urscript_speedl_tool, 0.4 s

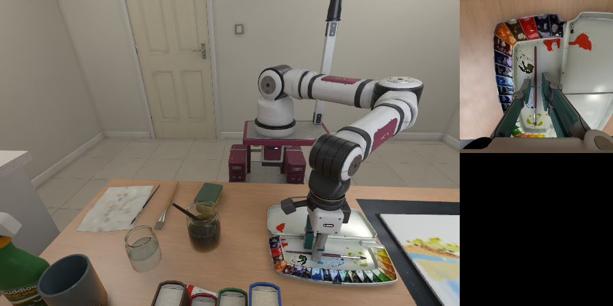R 178 456 351, 0 100 1, 13 -1 99, 20. Camera 1218, -2 49 87, 100 4 0

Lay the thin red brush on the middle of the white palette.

speedl(in_tool([-0.001, 0.010, -0.100, 0.22, -0.04, 0.00]), a=5)
rq_move(163)
